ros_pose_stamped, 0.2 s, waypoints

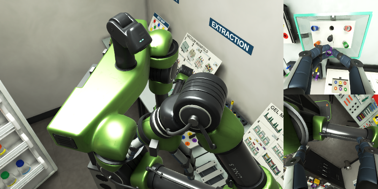R 210 -267 1637, 0 0 -100, 100 0 0, 126, tips 0 -75 146, 12 74 147, -12 74 147. L 105 628 960, 5 -9 -99, -60 79 -10, 3, tips 0 10 144, 12 -10 146, -12 -10 145. Base. Camera 290 -540 2148, -26 66 -71, 95 30 -7
right_pose: {position: {x: 0.2096, y: -0.2672, z: 1.6367}, orientation: {x: -0.707, y: -0.707, z: 0.001, w: 0.000}}
right_gripper: {position: 0.1261}
right_thumb: {thumb_x: 0.0000, thumb_y: -0.0748, thumb_z: 0.1456}
right_index: {index_x: 0.0115, index_y: 0.0736, index_z: 0.1467}
right_middle: {middle_x: -0.0115, middle_y: 0.0736, middle_z: 0.1467}
left_pose: {position: {x: 0.1048, y: 0.6279, z: 0.9596}, orientation: {x: -0.316, y: 0.947, z: -0.051, w: 0.010}}
left_gripper: {position: 0.0028}
left_thumb: {thumb_x: 0.0000, thumb_y: 0.0098, thumb_z: 0.1438}
left_index: {index_x: 0.0115, index_y: -0.0100, index_z: 0.1455}
left_middle: {middle_x: -0.0115, middle_y: -0.0102, middle_z: 0.1452}
base: {forward: 0.0000, left: 0.0000, turn_left: 0.000}

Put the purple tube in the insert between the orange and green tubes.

right_pose: {position: {x: 0.2097, y: -0.2674, z: 1.6366}, orientation: {x: -0.707, y: -0.707, z: 0.001, w: 0.000}}
left_pose: {position: {x: 0.1057, y: 0.6282, z: 0.9551}, orientation: {x: -0.287, y: 0.956, z: -0.052, w: 0.008}}
left_gripper: {position: 0.0000}
left_thumb: {thumb_x: 0.0000, thumb_y: -0.0077, thumb_z: 0.1355}
left_index: {index_x: 0.0115, index_y: 0.0076, index_z: 0.1368}
left_middle: {middle_x: -0.0115, middle_y: 0.0061, middle_z: 0.1377}
